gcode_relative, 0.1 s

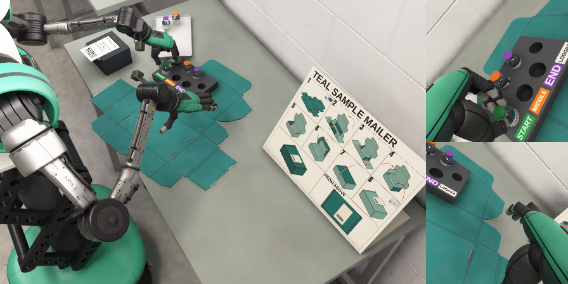R 437 -178 938, 0 0 -100, 98 18 0, 96, tips 15 -36 106, 21 130 107, 4 130 108, -12 131 104, -30 123 86. L 514 117 887, 0 1 -100, -98 21 0, 14, tips 15 -30 124, 24 -59 126, 6 -59 124, -10 -42 56, -22 -42 51. Base. Camera 81 -966 1947, 30 53 -79, 87 -50 -1

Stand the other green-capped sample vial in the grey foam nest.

T2 G91 G1 X0.2 Y-0.2 Z-2.9 A0.0 B0.0 C0.0 S0.0
